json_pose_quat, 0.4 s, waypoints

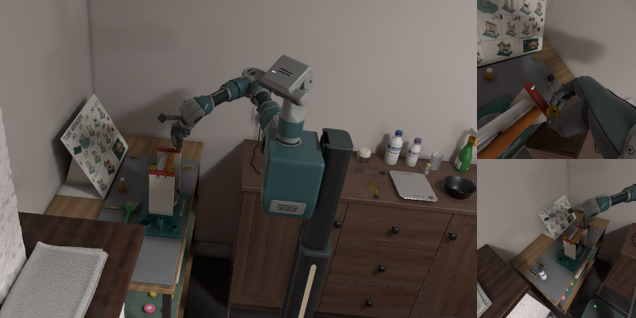R 421 -338 261, 0 0 -100, 40 -92 0, 19, tips 15 31 124, 24 64 125, 7 65 125, -10 43 56, -22 42 51. Base. Camera 209 1233 1194, -1 -85 -52, -99 -5 10
{"arm": {"position": [0.421, -0.338, 0.261], "rotation": [0.000, -0.979, -0.205, 0.001], "gripper": 0.019, "thumb": [0.015, 0.031, 0.124], "index": [0.024, 0.064, 0.125], "middle": [0.007, 0.065, 0.125], "ring": [-0.010, 0.043, 0.056], "little": [-0.022, 0.042, 0.051]}, "base": [0.000, 0.000, 0.000]}

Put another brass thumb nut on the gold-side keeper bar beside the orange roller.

{"arm": {"position": [0.423, -0.338, 0.261], "rotation": [-0.006, -0.980, 0.199, 0.004], "gripper": 0.004, "thumb": [0.019, 0.043, 0.120], "index": [0.023, 0.059, 0.124], "middle": [0.006, 0.059, 0.123], "ring": [-0.011, 0.042, 0.056]}, "base": [0.000, 0.000, 0.001]}
